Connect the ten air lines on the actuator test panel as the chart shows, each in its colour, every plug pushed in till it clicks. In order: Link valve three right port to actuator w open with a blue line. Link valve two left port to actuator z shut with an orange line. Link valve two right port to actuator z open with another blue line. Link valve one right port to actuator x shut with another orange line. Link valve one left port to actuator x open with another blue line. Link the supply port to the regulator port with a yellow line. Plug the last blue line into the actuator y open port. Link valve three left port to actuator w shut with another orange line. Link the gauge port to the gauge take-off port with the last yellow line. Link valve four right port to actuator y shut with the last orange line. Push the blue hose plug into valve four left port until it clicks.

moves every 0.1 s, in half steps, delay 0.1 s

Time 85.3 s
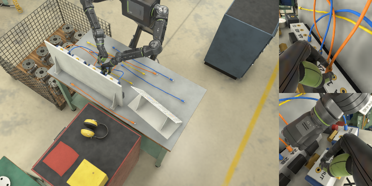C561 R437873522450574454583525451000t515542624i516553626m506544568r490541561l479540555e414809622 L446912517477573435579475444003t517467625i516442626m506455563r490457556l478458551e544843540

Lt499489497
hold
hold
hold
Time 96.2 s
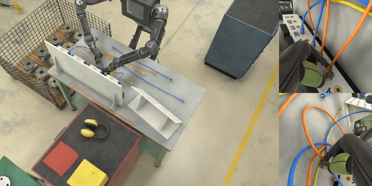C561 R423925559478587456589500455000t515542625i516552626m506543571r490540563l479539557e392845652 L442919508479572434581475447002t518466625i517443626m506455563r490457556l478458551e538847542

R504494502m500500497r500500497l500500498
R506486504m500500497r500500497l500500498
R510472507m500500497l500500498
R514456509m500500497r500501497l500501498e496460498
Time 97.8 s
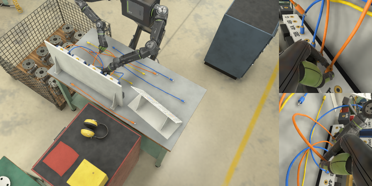C561 R432903573453580463564502423000t515543625i516552626m506545563r490543556l478541551e389844663 L442919508479572434581475447002t518466625i517443626m506455563r490457556l478458551e538848542

R520480531491538510500
R518486533494538508500
R514492535496536508500e516522457
R512500537498536508500
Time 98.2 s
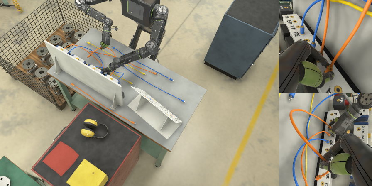C561 R435900581440575473541500409000t515543625i516552626m506545563r490543556l478541551e391851659 L442919508479572434581475447002t518466625i517443626m506455563r490457556l478458551e538848542

R508510539500538508500
R506516542502538508500
R506516542502538508500
R506512532502530506500
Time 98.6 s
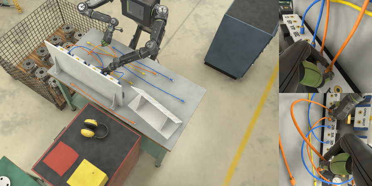C561 R436902590431572490514500401000t515543625i516552626m506545563r490543556l478541551e395858650 L442919508479572434581475447002t518466625i517443626m506455563r490457556l478458551e538848542

R505510524502522506500
R503506518502516504500
R507506514500512502500e510488470
R511506513500512500500e506420428
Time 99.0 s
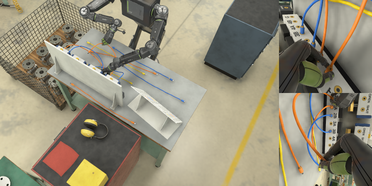C561 R436904595429570502498501400000t515543625i516552626m506545563r490543556l478541551e400864646 L442919508479572434581475447002t518466625i517443626m506455563r490457556l478458551e538848542

R503508520502520502500e520366393
R496510532502530506500e553362381
R498518538502536508500e570400394
R504526540502536506500e569446420
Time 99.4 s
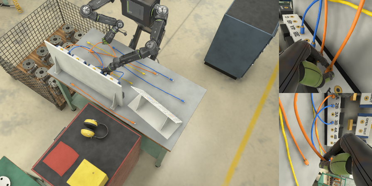C561 R436906600428568513482500402000t515543625i516552626m506545563r490543556l478541551e405842626 L442919508479572434581475447002t518466625i517443626m506455563r490457556l478458551e538848542

R508536539502534502500e555490447
R512546535500530500500e544522464
R517552527502524500500e535540476
R517548515502516500500e527538483
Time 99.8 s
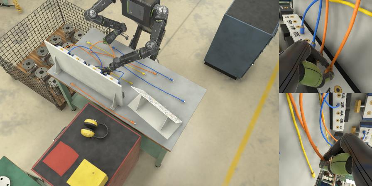C561 R438915608432567529460500408000t515543625i516552626m506545563r490543556l478541551e418838614 L442919508479572434581475447002t518466625i517442626m506455563r490457556l478458551e538848542

R520544503500508500500
R522540497
R522534493
R521534491
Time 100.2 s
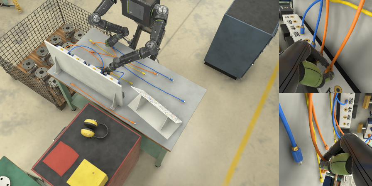C561 R442925609433567534455500411000t515543625i517552626m506545563r490543556l478541551e424847611 L442919508479572434581475447002t518466625i517443626m506455563r490457556l478458551e538848542

R518528493
R514518495
R508508498
hold
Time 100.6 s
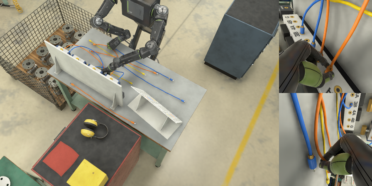C561 R445930607433567534455500411000t515543625i517552626m506545563r490543556l478541551e428853609 L442919508479572434581475447002t518466625i517443626m506455563r490457556l478458551e538848542

hold
hold
R500498500
hold
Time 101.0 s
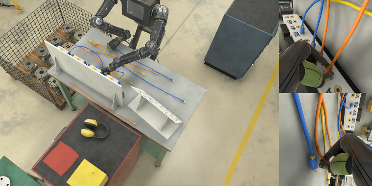C561 R445931607434567533455500411000t515543625i517552626m506545563r490543556l478541551e428853609 L442919508479572434581475447002t518466625i517443626m506455563r490457556l478458551e538848542

hold
R496494508500504500500
R491486516500506500500
R483480525500508500500e482482507
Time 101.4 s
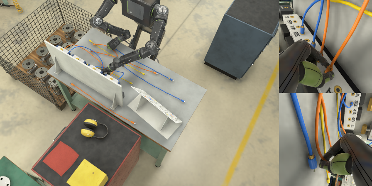C561 R445930608434567535453500412000t515543625i517552626m506545563r490543556l478541551e427853610 L442919508479572434581475447002t518466625i517442626m506455563r490457556l478458551e538848542

R478476531500510500500e480476507
R476482533500512500500e479480509
R474488531500510500500
R476500529
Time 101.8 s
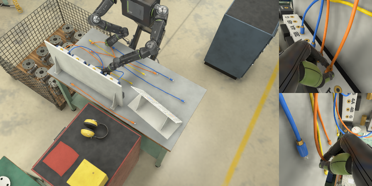C561 R440926614437567539447500415000t515543625i517552626m506545563r490543556l478541551e423849611 L442919508479572434581475447002t518466625i517442626m506455563r490457556l478458551e538848542

R476512527
R476516527
R476516527
R481512521
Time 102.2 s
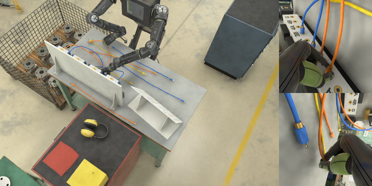C561 R434929619438567540446500416000t515543625i517552626m506545563r490543556l478541551e419850615 L442919508479572434581475447002t518466625i517443626m506455563r490457556l478458551e538848542

R487508515
R493504510t501507497i501493497m500500502r500499502l500499501
Rt500493500i499507500m500499506r500498506l500499503
Rt500484499i498519501m500497509r500498505l501498507
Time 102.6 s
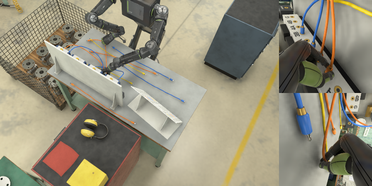C561 R431931622438567540446500416000t515542625i516552626m506545564r490542557l478541552e416851617 L442919508479572434581475447002t518466625i517442626m506455563r490457556l478458551e538848542

Rt500482499i498518500m500499504r500498507
Ri499515499m500500502r500499505
Rt500494500i500508498m500500502r500499503l500500502
Ri500502499m500500502r500500502
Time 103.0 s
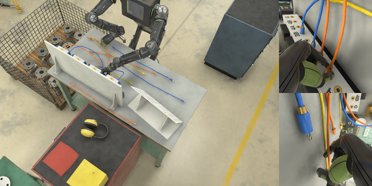C561 R431931622438567540446500416017t515525624i515572625m506543570r490540565l479539558e416851617 L442919508479572434581475447002t518466625i517442626m506455563r490457556l478458551e538848542

Ri500497500m500501504l500500501
R500490502i500496501
R496480504e494480500
R490472505e490470501
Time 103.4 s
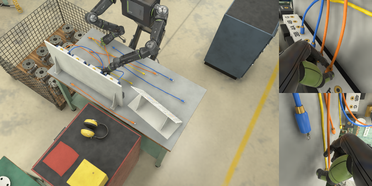C561 R431929622437567540446500416018t515524625i515571625m506544574r490540566l478539559e416850617 L442919508479572434581475447002t518466625i517442626m506455563r490457556l478458551e538848542

R486468507 Lt507477491
R475474513i500498500
R469482516
R473488515
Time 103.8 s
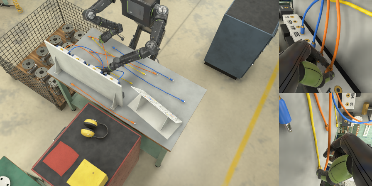C561 R427924624438567540446500416018t515524625i515570626m506544574r490540566l478539559e413844618 L442919508479572434581475447002t519466625i517443626m506455563r490457556l478458551e538848542

R481490511
R492494508
hold
Ri500501500
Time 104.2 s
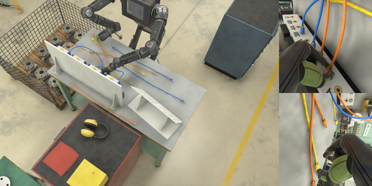C561 R423923626438567540446500416017t515524625i515569626m506544575r490540566l478539559e409841621 L442919508479572434581475447002t519466625i517443626m506455563r490457556l478458551e538848542

R502498500
hold
hold
R500498500
hold
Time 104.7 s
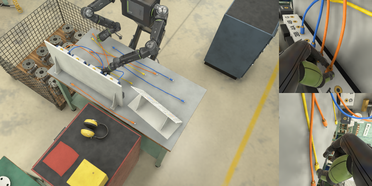C561 R423923625438567540446500416018t515524625i515570626m506544575r490540566l478539559e409841621 L442919508479572434581475447002t519466625i517443626m506455563r490457556l478458551e538848542

R500498500
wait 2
R502498502
R500498502
R500496500 L504498500
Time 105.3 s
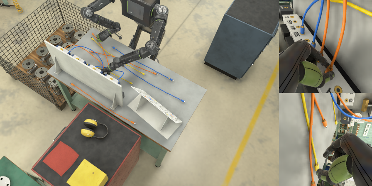C561 R422923625437567540446500416018t515524625i515570626m506544575r490540566l478539559e409841622 L442919508479572434581475447002t519466625i517443626m506455563r490457556l478458551e538848542

R496494496 L502498498t503488496i501513495
R490492493 L500498496t499500500i499500500
R482490493 Lt500502500i500498500
R476490495e479482523 Lt500504500i500496500
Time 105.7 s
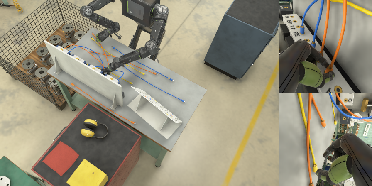C561 R421922624437567540446500416018t515524625i515570626m506544575r490540566l478539559e408839622 L442919508479572434581475447004t519467625i516441627m506455563r490457556l478458551e537848542

R468488498e470484536 L506492508t499510500i500489499m500500502r500501502l500501501
R464486504e465486546 L511480525t498509500i499488498m500503504r501503503l501503503
R459484512e461488558 L522460539500500500500t497505500i499492499m500501507r500502506l501502505
R459486520500502500500e456490568 L535444552500498498500i499498500m500500506r500501504l501501503
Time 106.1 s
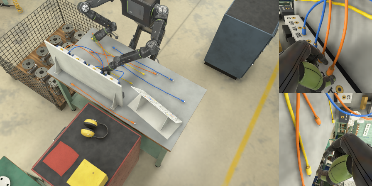C561 R413920624438567540446500416018t515524625i515570626m506544575r490540566l478539559e402835629 L443917511479572434581475447018t518476625i516430625m507457566r490459558l478461553e539846541

R461486524e460494574 L547438555500488500500m500499506l500500502
R464486526500504502500 L555446551500478506500i500502500m500500504r500500502l500500502
R472492530e472506565 L566460546497470510500e532500496
R482496533500502500500e476514563 L572470542497466512500m500500502r500500502e566522498
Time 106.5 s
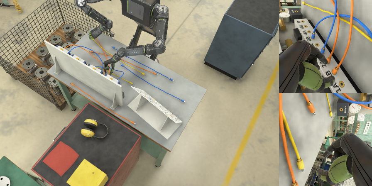C561 R405917629438567541444500417018t515524625i515570626m506544575r490540566l478539559e394834643 L453906522485571432587477456018t516476625i515430626m507457573r490460562l478461557e550840538

R490502535500502500500e483520555 L576474540497464514500r500500502l501500502
R500508536500502500500e490522537 L580480535497464514500t499500500r500500502
R508510537500504500500e494526528 L581478529497464514500r500500502
R512514537e497528520 L583482525497462512500l500500501
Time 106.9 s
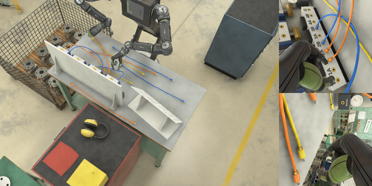C561 R403918636439567543443500418018t515524625i515570626m506544575r490540566l478539559e390838655 L470900529496568427597486481018t515476625i515430625m507457574r490460565l479461559e564845539

R514516533500502500500e501534518 L583486517497462512500r500500501
R514516531500502500500e501536522 L584492509497464512500
R515514525500504500500e501534520 L578502500497466512500
R513510521e502522508 L568512496497470510500
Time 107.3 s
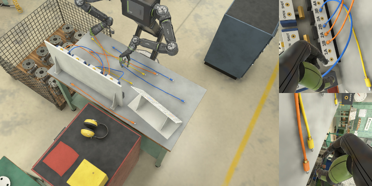C561 R406922643440567544441500419018t515524625i515570626m506544575r490540566l478539559e390844660 L488898532509567427600495508018t515476625i515430625m507457574r490460566l479461559e576849541

R509506515e504512496 L548514493498480506500
R506504508e502504492 L528512494498488502500
Re502502494 L512508497
R502500502 L504502500500498500500
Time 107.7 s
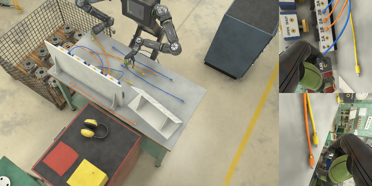C561 R407924645440567544441500420018t515524625i515570626m506544575r490540566l478539559e390848660 L497900531516567427598500521018t515476625i515430625m507457574r490460566l479461559e583852543

hold
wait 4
L502498500
hold
L504498500
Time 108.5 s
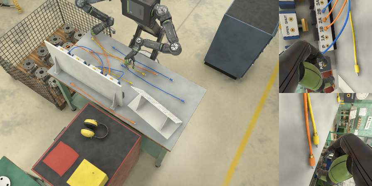C561 R407924645440567545440501420018t515524625i515570626m506544575r490540566l478539559e390848660 L497901531516567427598500521018t515476625i515430625m507457574r490460566l479461559e583852543

hold
hold
R500506502
R500516502e504516504
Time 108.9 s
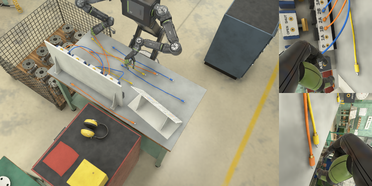C561 R407924645440567544440500420018t515524625i515570626m506544575r490540566l478539559e390848660 L498901531516567427598500521018t515476625i515430625m507457574r490460566l479461559e583852544

R502520502e504522508
R502522502498498500500e503522510
R500520500e503520510
R500518502500500500500e503518510
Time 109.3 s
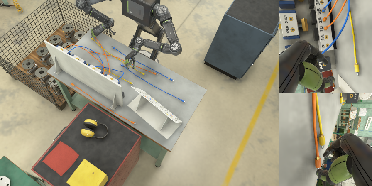C561 R407929646440567544441500419018t515524625i515570626m506544575r490540566l478539559e391852661 L498901531516567427598500521018t515476625i515430625m507457574r490460566l479461559e583852544

R502514502e503518512
R502510502e501512510
Re502508508
hold
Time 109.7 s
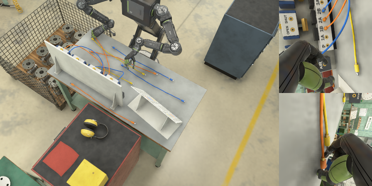C561 R407932645440567544441500419018t514524625i515569625m506544575r490540566l478539559e391855663 L498901531516567427598500521018t515476625i515430625m507457574r490460566l479461559e583852544

hold
Rt501506500i500495500
hold
Rt501506500i500494500
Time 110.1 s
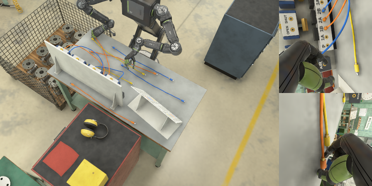C561 R407932645440567544441500419015t514526625i515568626m506544575r490540566l478539559e391856664 L498901531516567427598500521018t515476625i515430625m507457574r490460566l479461559e583852544

Rt501505500i501494500 L500498502
Rt501505500i501494500
Rt501505500i501493500
Rt501505500i501492500
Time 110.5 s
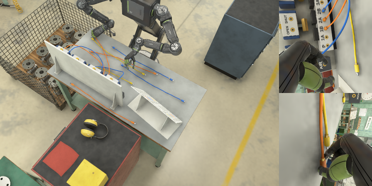C561 R407932645440567544441500419006t515532625i515563626m506544575r490540566l478539559e391856664 L497901531516567427598500521018t515476625i515430625m507457574r490460566l479461559e583852544

Rt501502499i501495499
Rt500505498i501493497m500500499r500500499
Rt501510497i502489496m500500497r500500497l501500498
Rt501513496i502487495
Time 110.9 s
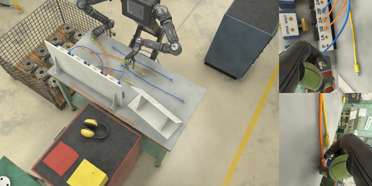C561 R407932645440567544441500419004t515533624i515560626m506544574r490540566l478539559e391856664 L497901531516567427598500521018t515476625i515430625m507457574r490460566l479461559e583852544

Ri502488496m500500497r500500497l501500497
Rm500500497r500500497
Ri502488496m500500497r500500497l501500497
Rm500500497r500500497
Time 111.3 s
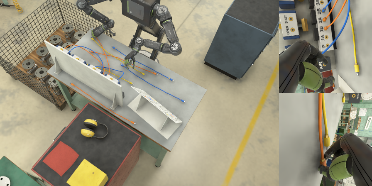C561 R407932645440567544441500419003t515534624i516560626m507544570r490540562l479539556e391856664 L497901531516567427598500521018t515476625i515430625m507457574r490460566l479461559e583852544

Rt502514495i503486495m500500497r500500497l500500498
R498498498t502519493i503481492m500500497r500501497l500500498
R497492490500498500500t502520493i503480492m500500497e497498512
R493480474502492500500t502517494i503483494m500500497r500501498l500501498e495494520
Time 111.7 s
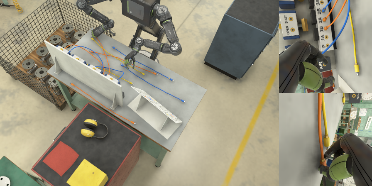C561 R407931645440567544441500419002t515535624i516559625m507544567r490540559l479539553e391855664 L497901531516567427598500521018t515476625i515430625m507457574r490460566l479461559e583852544

R492468456504484500500t502511497i502489497m500500497e495490522
R498458436504476498500t502509497i501491497r499501499e495486518
R506452422506468498500m500501498l500501499e497490510
R517450415506464498500t502512496i502489496r500501499e499486488
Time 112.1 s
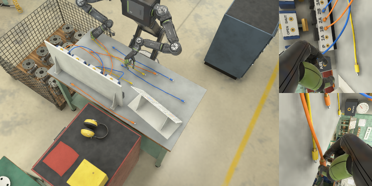C561 R406924633435566537453503412003t514534624i516559625m507545563r490541557l479540552e390854668 L497901531516567427598500521018t515476625i515430625m507457574r490460566l479461559e583852544

R523450411506464498500t502515496i502488496r500502499l500501499e498476466
R527452411506464498500t503517495i503486495e498468456
R529452411506462498500t503518494i502484494e503464454
R531452414506462498500t504520493i503482493e504462456
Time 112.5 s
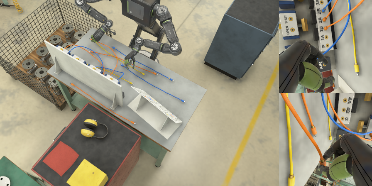C561 R410914613428565522478508403003t514534624i517559625m507546562r490543556l478542551e390849662 L497901531516567427598500521018t515476625i515430625m507457574r490460566l479461559e583852544

R533454416506464498500t504521492i503481492e504462458
R533454414506464496500i503481493e506458460
R533454414506464496500e506456464
R533452416506464498500e508458466
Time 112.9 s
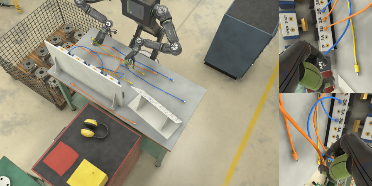C561 R417905594425566505505514401002t515535624i516559625m507545562r490543556l478542551e391841653 L497901531516567427598500521018t515476625i515430625m507457574r490460566l479461559e583852544

R533452416506464498500e510458469 Le498500500
R531452416506464496500e512460473
R531452416506464496500e511458475
R531452414506464498500e516458469
